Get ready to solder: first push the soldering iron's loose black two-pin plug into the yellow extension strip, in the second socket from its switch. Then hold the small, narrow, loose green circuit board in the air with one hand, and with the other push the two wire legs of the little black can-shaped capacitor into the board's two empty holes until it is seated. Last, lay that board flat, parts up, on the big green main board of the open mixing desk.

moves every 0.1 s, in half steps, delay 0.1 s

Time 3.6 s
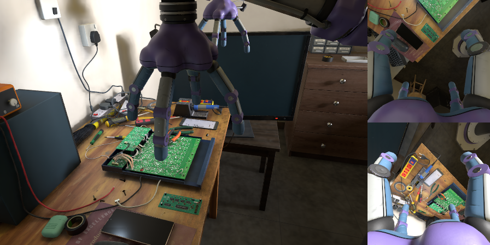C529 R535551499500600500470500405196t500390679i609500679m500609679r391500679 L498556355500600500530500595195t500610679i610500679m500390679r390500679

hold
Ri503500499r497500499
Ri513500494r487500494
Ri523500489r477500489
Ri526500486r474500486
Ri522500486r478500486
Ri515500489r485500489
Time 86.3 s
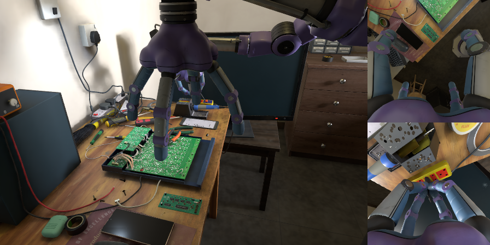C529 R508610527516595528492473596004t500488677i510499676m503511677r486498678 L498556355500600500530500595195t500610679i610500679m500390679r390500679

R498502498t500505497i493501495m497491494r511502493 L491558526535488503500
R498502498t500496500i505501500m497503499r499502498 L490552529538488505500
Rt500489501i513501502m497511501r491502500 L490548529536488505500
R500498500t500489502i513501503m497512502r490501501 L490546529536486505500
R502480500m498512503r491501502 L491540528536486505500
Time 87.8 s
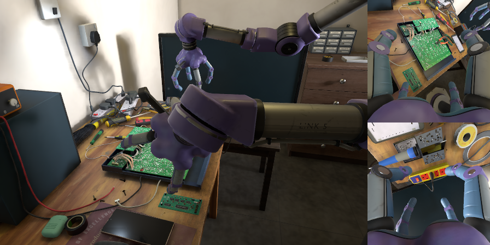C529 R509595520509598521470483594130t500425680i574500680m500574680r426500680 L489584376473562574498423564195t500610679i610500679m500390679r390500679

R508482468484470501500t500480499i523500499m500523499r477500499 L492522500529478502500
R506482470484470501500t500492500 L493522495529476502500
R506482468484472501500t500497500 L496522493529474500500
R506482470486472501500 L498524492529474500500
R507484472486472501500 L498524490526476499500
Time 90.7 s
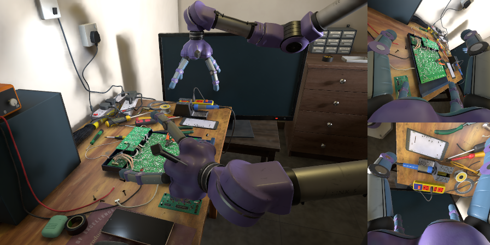C529 R512587505500600500431500573196t500391679i645500658m500610679r355500658 L486593374446531578483405526195t500610679i610500679m500390679r390500679

R502500487503480504500t500511500m500489500 L500520498
R503500483505476503500t500507499m500490499 L500522498
R504500481505472503500t500505500m500489500 L502520498
R504500479505470503500t500505500m500489500 L507512494500504500500
R504498481505472503500t500506500m500488500 L515508493500508500500
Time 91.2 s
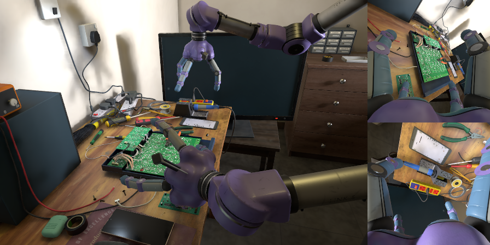C529 R513587501497600504417495556163t500407679i646500658m500589679r355500658 L486597374447531579483405526195t500610679i610500679m500392679r390500679

R504500481505472503500t500508500m500489500 L518506490500510500500
R504500481505470505500t500508500m500489500 L520504490500510500500m500495498
R504500479505470505500t500508500m500488500 L520502488500510500500m499494498
R504500481505472503500t500508500m500488500 L522502489500510500500m499493497
R504498481505472503500t500508500m500488500 L522502489500512498500m499492497
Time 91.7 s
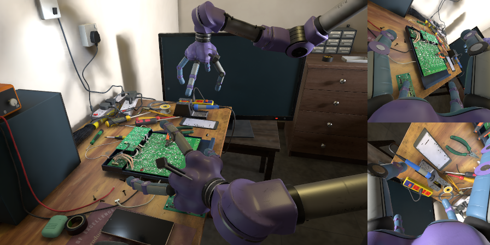C529 R514587496491599507405490531134t500419679i646500658m500572679r355500658 L491598371454531583486405527195t500610679i610500679m500394680r390500679

R504500481505472503500t500508500m500488500 L522502489500512498500m499492497
R504500481505470503500t500508500m500488500 L520502490500512500500m499491497
R504500481505472503500t500511500m500488500 L522504489502512500500m499491497
R504500481505472503500t500512500m500488500 L522504489500512498500m499491496
R504500481505470503500t500512500m500487497 L522504489500512498500m499490496
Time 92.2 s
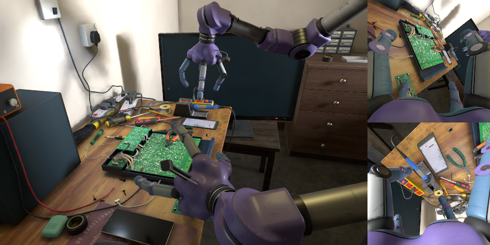C529 R515587491486599509401486504102t500433679i646500658m500554679r355500658 L497598369462530588488405528195t500610679i610500679m500393680r390500679

R502498481505470505500t500512500m500487492 L522504489500510500500
R504498481505472505500t500512500m500489489 L517496492500508500500m500495498
R504500481505472503500t500512499m500488487 L509484496m500495498
R502500481505472503500t500512493m500489491 L509478496500500500500t500488500i488500500m500512500r512500500
R504500481505472503500t500512489m500489495 L521486492497496507500m500515501
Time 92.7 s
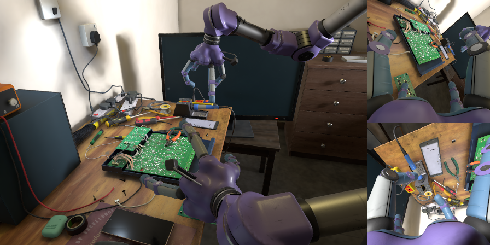C529 R515587486480598509405483476063t500453678i646500658m500535666r355500658 L501596367468531589490405529195t500609679i609500679m500386677r391500679

R507498482507470505500t500511488m500490499 L533496489494494511500t500489500i489500500m500515501r511500500
R505498483505470505500t500512491m500489500 L536498487495492513500t500494499i489500499m500513500r511500499
R504500481505472503500t500510495m500495500 L536498487497490513500t500495500i489500500m500513501r511500500
R504502481505472503500m500495499 L538498486497492513500t500496500i489500500m500513500r511500500
R502502481505472503500t500504499 L536500487495492513500t500494500i488500500m500512500r512500500
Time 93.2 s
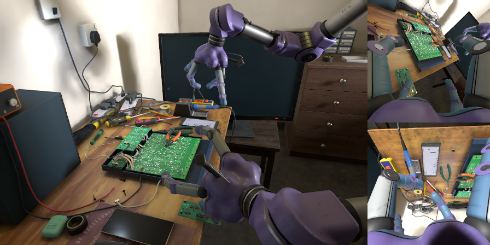C529 R517586480474596508416481450031t500471664i646500658m500521663r355500658 L510594363458532585497406534162t500593679i589500679m500411679r411500679

R503502483505472503500t500504499 L534504485495492513500t500492500i488500500m500512500r512500500
R502504481505470505500t500504499m500499500 L530506486497492513500t500491500i488500500m500512500r512500500
R502508481505470505500t500506500 L526508487497492513500t500491500i488500500m500512500r512500500
R503510483505472503500 L522510489496492511500t500491500i488500500m500512500r512500500
R503510483505472503500t500499500 L520512490496494509500t500491500i488500500m500512500r512500500
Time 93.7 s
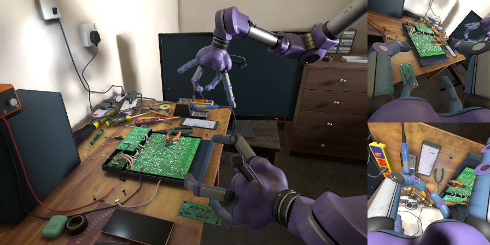C529 R517588476469595505433482428021t500478663i646500658m500519663r355500658 L518596359448530580506408538132t500581679i571500679m500430679r429500679

R501512484505472505500t500501499i499500501m500496498r501500502 L516510489496494509500t500491500i488500500m500512500r512500500
R501514484505470505500t500501500i500500499m501500500r499500500 L514512489496494509500t500490500i488500500m500512500r512500500
R501516484505470503500t500504499i499500501m500497498r502500502 L514516489498494509500t500489500i488500500m500512500r512500500
R501516484505472503500t500505497i496500503m500494496r504500504 L514516489498494509500t500488500i488500500m500512500r512500500
R501514484505472505500t500501501i504500496m500501501r499500499 L514516489496494509500t500488500i488500500m500512500r512500500
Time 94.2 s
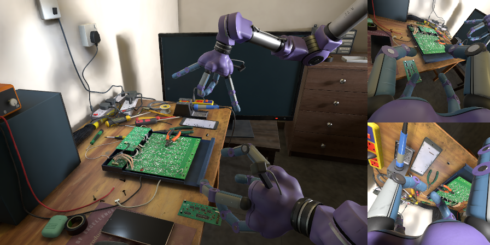C529 R517591471465594500456484411016t500481662i643500660m500517661r355500659 L522599356441528576511410542098t500565679i553500679m500447679r447500679

R501514485505472505500i503500497m500503502 L512516489496494509500t500488500i488500500m500512500r512500500
R501516485505470503500 L510518490496494509500t500488500i488500500m500512500r512500500
R499516484505470503500 L510518490496494509500t500488500i487500500m500512500r513500500
R499514484505472505500r497500497 L512518489496494509500t500488500i487500500m500513500r513500500
R501514484505472505500 L512516489496494509500t500487500i494500500m500506500r506500500
